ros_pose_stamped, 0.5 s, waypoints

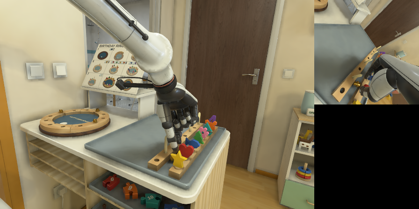R 550 -171 77, -2 -25 -97, 99 16 -7, 15, tips 21 40 177, 22 92 178, 9 62 105, -14 57 94, -30 56 85. Base. Camera 53 -385 326, 84 49 -24, 51 -86 4
pose: {position: {x: 0.5501, y: -0.1709, z: 0.0765}, orientation: {x: 0.641, y: 0.757, z: -0.104, w: 0.072}}
gripper: {position: 0.0152}
thumb: {thumb_x: 0.0214, thumb_y: 0.0404, thumb_z: 0.1768}
index: {index_x: 0.0222, index_y: 0.0920, index_z: 0.1781}
middle: {middle_x: 0.0088, middle_y: 0.0618, middle_z: 0.1055}
ring: {ring_x: -0.0145, ring_y: 0.0570, ring_z: 0.0940}
little: {little_x: -0.0305, little_y: 0.0556, little_z: 0.0849}
base: {forward: 0.0000, left: 0.0000, turn_left: 0.000}

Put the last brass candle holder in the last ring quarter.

pose: {position: {x: 0.5477, y: -0.1721, z: 0.0300}, orientation: {x: 0.641, y: 0.757, z: -0.104, w: 0.073}}
gripper: {position: 0.0156}
thumb: {thumb_x: 0.0215, thumb_y: 0.0404, thumb_z: 0.1770}
index: {index_x: 0.0216, index_y: 0.0919, index_z: 0.1779}
middle: {middle_x: 0.0087, middle_y: 0.0619, middle_z: 0.1056}
ring: {ring_x: -0.0152, ring_y: 0.0570, ring_z: 0.0943}
little: {little_x: -0.0300, little_y: 0.0556, little_z: 0.0850}
base: {forward: 0.0001, left: 0.0001, turn_left: 0.000}
